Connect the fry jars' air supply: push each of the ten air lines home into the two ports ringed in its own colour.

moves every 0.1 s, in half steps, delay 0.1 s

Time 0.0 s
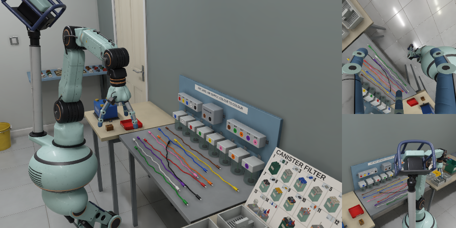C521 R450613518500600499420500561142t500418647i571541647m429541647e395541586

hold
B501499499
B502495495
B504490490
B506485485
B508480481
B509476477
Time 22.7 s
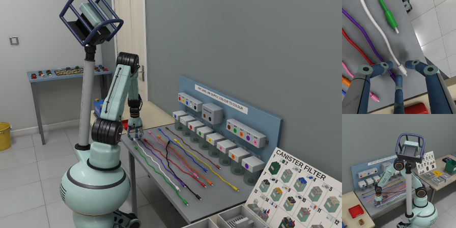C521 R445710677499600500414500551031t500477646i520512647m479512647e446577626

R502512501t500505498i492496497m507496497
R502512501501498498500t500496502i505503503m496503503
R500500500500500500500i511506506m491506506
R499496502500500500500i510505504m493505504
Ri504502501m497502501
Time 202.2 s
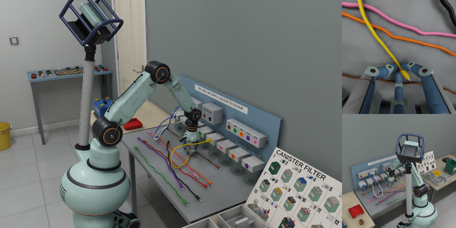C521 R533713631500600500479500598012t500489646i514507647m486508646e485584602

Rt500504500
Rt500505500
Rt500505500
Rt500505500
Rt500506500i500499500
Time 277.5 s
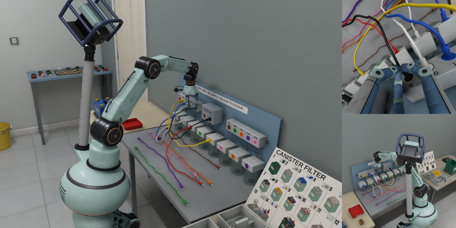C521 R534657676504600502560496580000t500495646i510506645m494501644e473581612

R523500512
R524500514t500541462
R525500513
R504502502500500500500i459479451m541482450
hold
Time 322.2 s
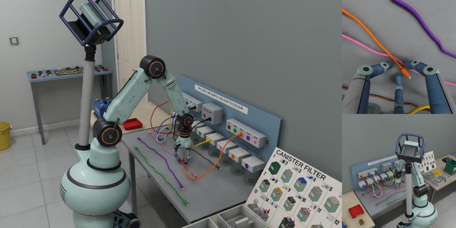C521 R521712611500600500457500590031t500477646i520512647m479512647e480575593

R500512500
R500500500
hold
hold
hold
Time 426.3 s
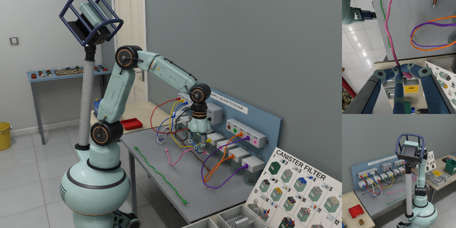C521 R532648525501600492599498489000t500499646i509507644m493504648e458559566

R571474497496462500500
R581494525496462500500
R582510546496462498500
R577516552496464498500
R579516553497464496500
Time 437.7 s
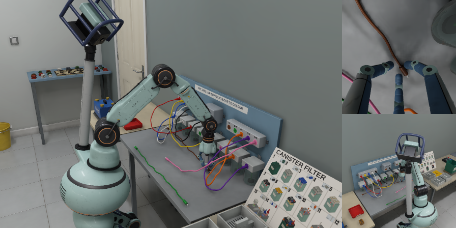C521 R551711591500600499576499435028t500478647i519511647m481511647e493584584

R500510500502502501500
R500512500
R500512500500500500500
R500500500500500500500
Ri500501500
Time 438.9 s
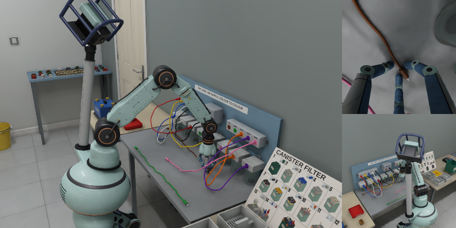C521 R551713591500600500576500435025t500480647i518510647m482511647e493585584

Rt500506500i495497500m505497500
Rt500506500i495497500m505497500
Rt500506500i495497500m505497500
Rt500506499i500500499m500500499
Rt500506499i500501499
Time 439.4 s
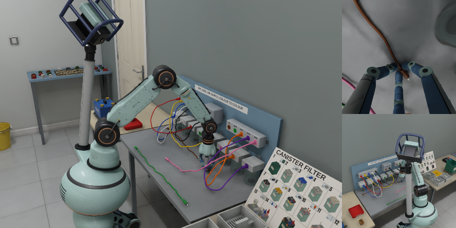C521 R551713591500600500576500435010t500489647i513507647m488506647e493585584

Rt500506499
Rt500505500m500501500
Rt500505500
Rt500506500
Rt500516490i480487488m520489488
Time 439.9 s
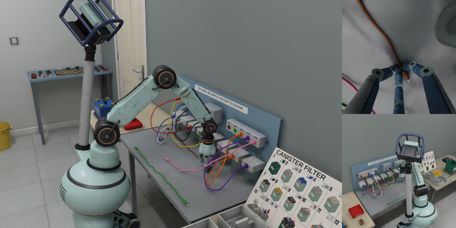C521 R550713592500600500576500435008t500496647i514509647m487508646e493585584

Rt500530475i463477467m537479468
Rt500534468i459474456m539478459
Rt500530475i465477466m532482470
Rt500525481i470480475m525485479
Rt500520486i476484482m519488486
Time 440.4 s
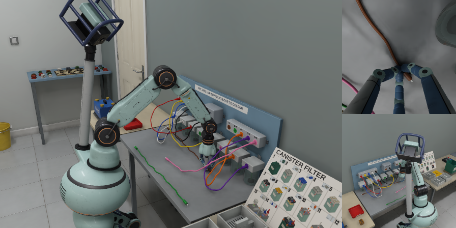C521 R551713591500600500576500435000t500499646i510508645m494505643e493585584

hold
R500498500
R500488500t500520486i476484482
R500474500
R500462500
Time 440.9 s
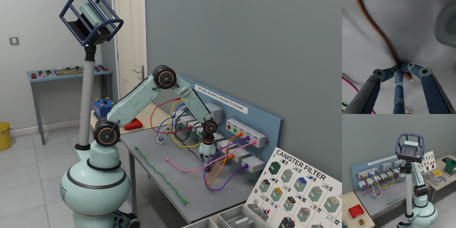C521 R551711591500600500576500435000t500498646i510508645m493504643e492583584

R500456500
R500462500
R500474500
R500486500
hold
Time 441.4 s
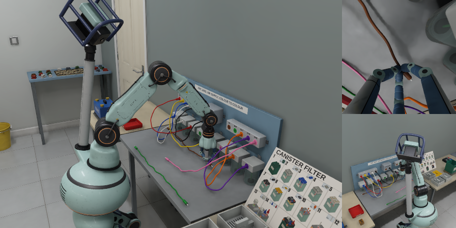C521 R550702591500600500576500435000t500498646i510508645m493504643e488579583

hold
hold
hold
R499478497500498500500
R495452493500494500500
R484428483500486500500
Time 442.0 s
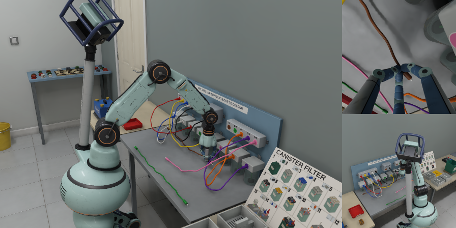C521 R550698591500600500576500436000t500498646i510508645m493504643e487578582

R476414472500478500500
R471406465498474499500t500522485i474483480m522487483
R470402462498472499500t500526480i470481474m526485477
R467404463500472500500t500530476i466478468m530482472
R466404461500470500500t500533472i463477462m533481466
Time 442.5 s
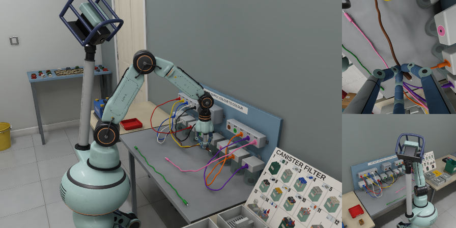C521 R542671582502600500590499456000t500498646i510508645m494504643e467563577

R465406458499472502500t500536467i460475455m536479460
R463410457499472502500t500538463i458474449m538478455
R459414453500472500500
R454422445499472502500
R448428438499472502500
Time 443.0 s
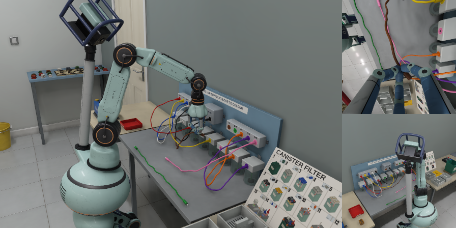C521 R531647568502600500598498482000t500498646i509508645m495504642e448556574

R446432435498472499500
R444436434498472499500
R442436433499472502500
R443436431499472502500
R450440439497472501500
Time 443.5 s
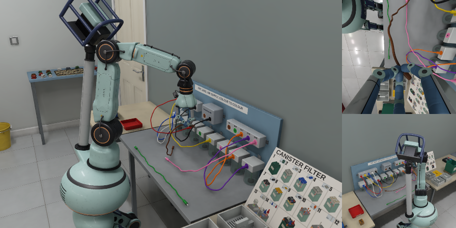C521 R516628550502600501600497509000t500498646i509508645m495504642e432554577

R487470478497472501500
R527504518499472502500
R554532547499472502500t500537466i460474453m536478459
R565546562500472500500t500533471i463476461m532481467
R566550569501472498500t500528477i468479470m527483475
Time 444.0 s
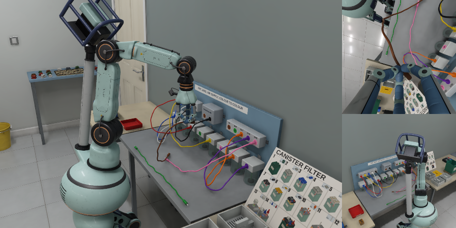C521 R522630555502600500594498535000t500498646i509508645m495504642e437554575

R568552570501472498500t500526480i470481474m524485479
R568552570501472498500t500530476i467478468m528483473
R568552570501472498500t500533472i463477462m532481467
R569552568501474498500t500536467i460475455m535479461
R569552568501474498500t500538463i458474449m537478455
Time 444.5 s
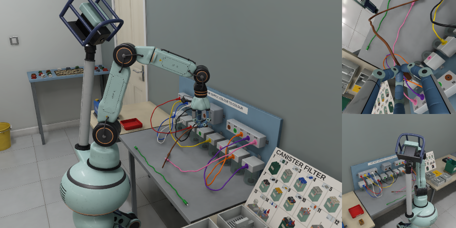C521 R541644575502600500581498559000t500498646i509508645m495504642e455558574

R569550568502472496500
R571550569504472497500
R571542563503474499500
R572534556501478498500
R560522541501488498500
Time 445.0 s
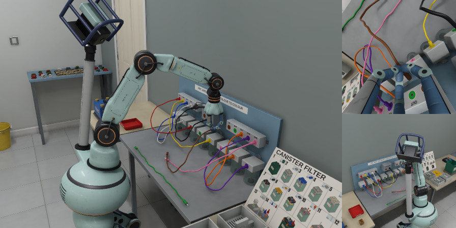C521 R560656593502600501564498577000t500498646i509508645m495504642e476569580

R543512526
R522504509t500537465i460474452m535479459
R508500502t500533472i463476462m532481468
R500500500501500498500t500529477i468479470m527483475
Rt500524483i473482478m522487483
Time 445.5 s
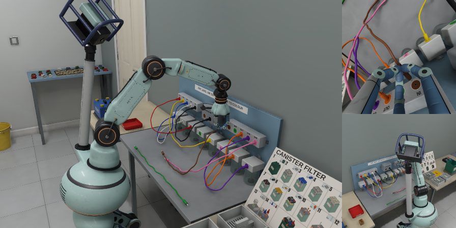C521 R565658596503600502563497578000t500498646i509508645m495504642e481573581

Rt500520486i477484482m518489487
hold
hold
hold
hold
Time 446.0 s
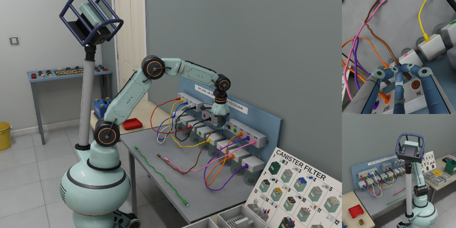C521 R565658596503600502563497578000t500497646i510507646m494504643e481572581

hold
hold
hold
hold
R502498501
R505498503500498500500
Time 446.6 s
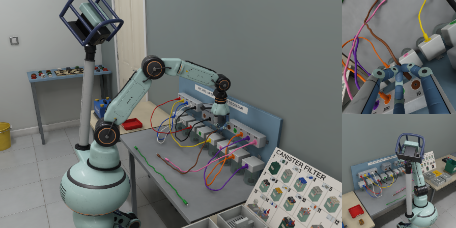C521 R565658596503600502563497578000t500497646i510507646m494504643e481572581

R509498504499498497500
R508498506499498497500
R508496506501496498500
R509496504
R507498504501498498500
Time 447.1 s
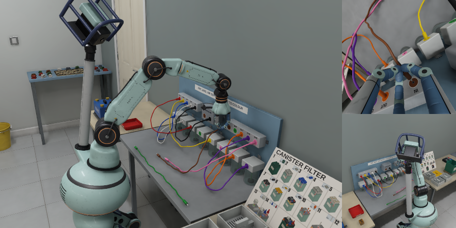C521 R568657598504600502561496579000t500497646i510507646m494504643e482573582

R507502504
R507504504
R510506503
R508504502
R505502503
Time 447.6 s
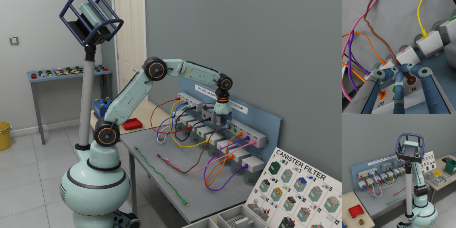C521 R570658598505600503560495580000t500497646i510507646m494504643e483575582

R505500503
R505498503t500525482i472482477m523487481
R509498504t500529478i468480471m527484476
R512500508t500532473i465478464m531483470
R513500509t500536469i462477458m534481464
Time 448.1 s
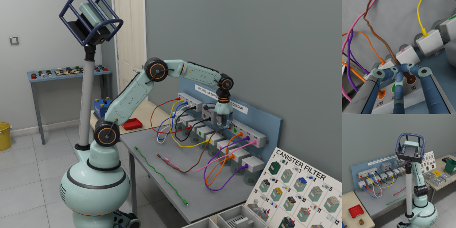C521 R571658599505600502560495580000t500497647i509507646m494503642e484576582

R515500510t500539464i459476451m536480458
R517500511t500540462i458475448m537479456
R502500501500500500500
hold
R502502501
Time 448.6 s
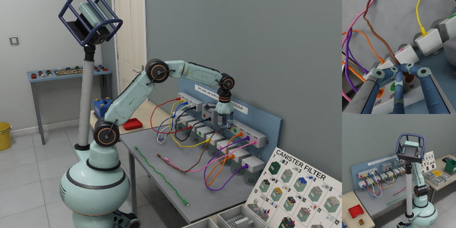C521 R571657599504600502560496580000t500497647i509506646m495503642e485576583

hold
hold
hold
hold
hold
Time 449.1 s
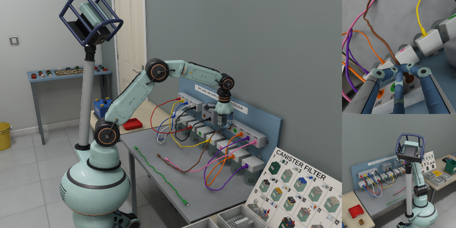C521 R571658599504600502560496580000t500497647i509506646m495502642e485576583

R504500502499500497500
R505502503
R509500504499502497500
R513500504
R516500508
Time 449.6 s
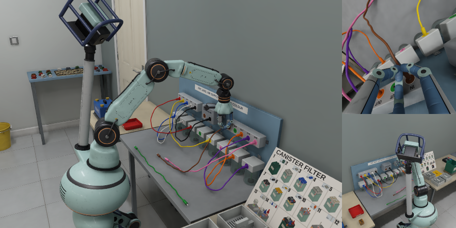C521 R571658599505600501560496580000t500496647i509506646m495502642e485576583

R518502509
R521502513
R522502513t500541461
R527500513
R529500514
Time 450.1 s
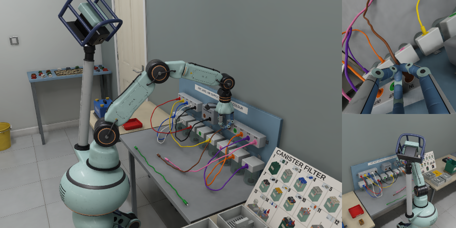C521 R572658600505600501560496580000t500494647i509504646m495500642e487578583

R525504513
R504504502500500500500
R504504500501500498500m536483457
hold
hold
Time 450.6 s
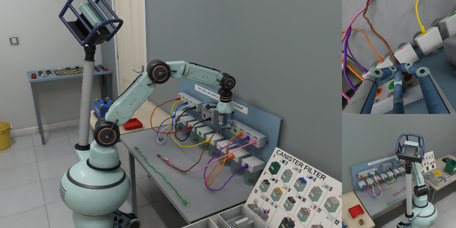C521 R573657600505600501560496580000t500493647i508503645m496499642e487578583

hold
hold
R500502500501502498500t500541464i460479450m535482458
R493500496t500531475i468483466m527488473
R487500494501500498500t500503493i492497491m503501495
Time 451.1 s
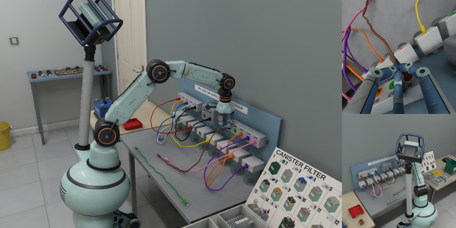C521 R573658600505600502561495579000t500494647i508504645m496500642e485577583

R481498488t500481499i513509500m483512504
R478492487t500476501i517510502m480514506
R475484487t500476503i519509504
R476474490t500491501i509504502m491505502
R473464491499498502500t500499500i502501500
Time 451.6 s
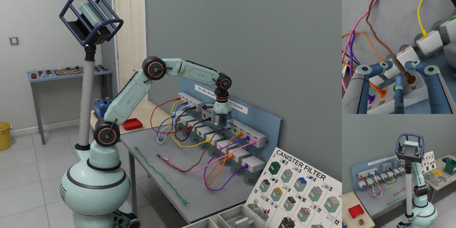C521 R568655598506600502560495579041t500470646i524514646m477514646e479572581

R462462495499486502500t500503500
R453470499500474500500
R452482507500466500500
R452492512499464502500m501500500
R452500516499462502500
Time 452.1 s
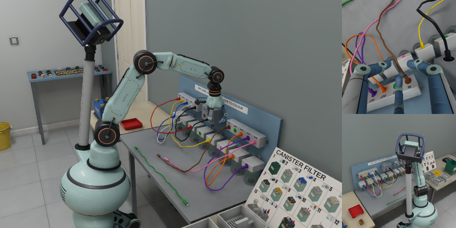C521 R556648598506600503543495590040t500472646i525514646m475514646e468565580

R453504517499462502500
R453506519499462502500
R453508519500462500500
R453510517500462500500
R453510519499462502500
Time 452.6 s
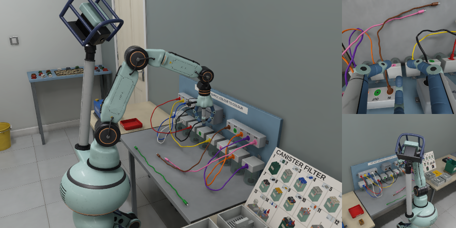C521 R543649602504600504508496600040t500472646i525514646m476514646e459560580

R455510518499464502500
R455510518501462503500
R455510518502462501500
R455512518500464500500
R453512519500462500500
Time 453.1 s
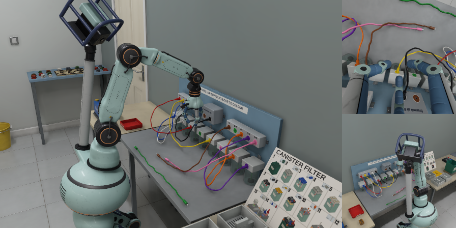C521 R530652607502600504472496596040t500472646i525514646m476514646e451557579

R455512518500462500500
R455514518500462500500
R455516518499462502500
R455520518499462502500
R458524517500462500500
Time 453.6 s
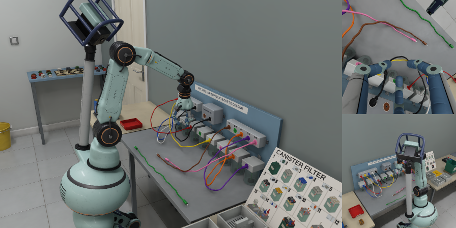C521 R518656612500600504439497579040t500472646i525514646m476514646e446556577

R461526516500464500500
R462528514500462500500
R464534513500462500500
R467536512500464500500
R471540512500462500500
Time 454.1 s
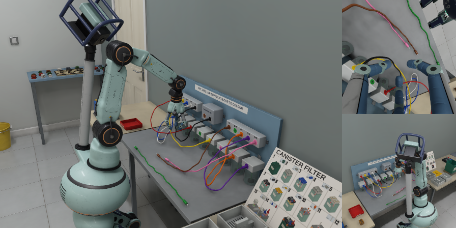C521 R507665616499600503415498553040t500472646i525514646m476514646e444555577

R472540511500462500500
R473540509500464500500
R472542511500462500500
R474542512500462500500
R475540510500464500500
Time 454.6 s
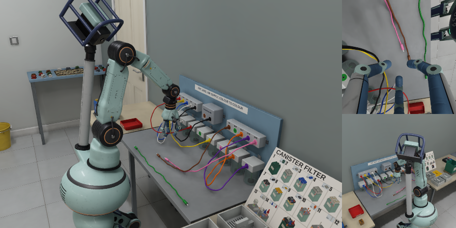C521 R499676619498600502402498519040t500472646i525514646m476514646e447557580

R473540509498462499500
R472542511498462499500
R474542512501464498500
R475542510503464499500
R476544508500462500500
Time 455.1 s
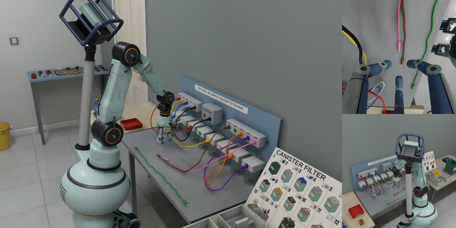C521 R492688622499600500401499483040t500472646i525514646m476514646e451559585

R479544507500464500500
R481550506500466500500
R486554506500472500500
R491552504500484500500
R497542501
